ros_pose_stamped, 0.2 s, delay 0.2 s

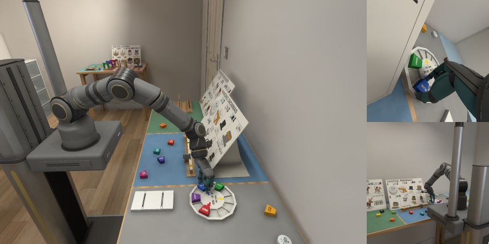R 561 -137 807, -17 -7 -98, 47 -88 -2, 22, tips 12 13 105, 12 59 106, 6 37 53. Base. Camera 484 -692 1386, 0 88 -47, 100 -2 -2
pose: {position: {x: 0.5612, y: -0.1365, z: 0.8069}, orientation: {x: 0.966, y: 0.241, z: -0.092, w: 0.012}}
gripper: {position: 0.0222}
thumb: {thumb_x: 0.0121, thumb_y: 0.0135, thumb_z: 0.1047}
index: {index_x: 0.0123, index_y: 0.0593, index_z: 0.1056}
middle: {middle_x: 0.0057, middle_y: 0.0372, middle_z: 0.0534}
base: {forward: 0.0000, left: 0.0000, turn_left: 0.000}

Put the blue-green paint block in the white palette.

pose: {position: {x: 0.5615, y: -0.1357, z: 0.8185}, orientation: {x: 0.966, y: 0.241, z: -0.092, w: 0.013}}
gripper: {position: 0.0375}
thumb: {thumb_x: 0.0126, thumb_y: 0.0046, thumb_z: 0.1047}
index: {index_x: 0.0123, index_y: 0.0734, index_z: 0.1056}
middle: {middle_x: 0.0047, middle_y: 0.0367, middle_z: 0.0613}
base: {forward: 0.0001, left: -0.0001, turn_left: 0.000}
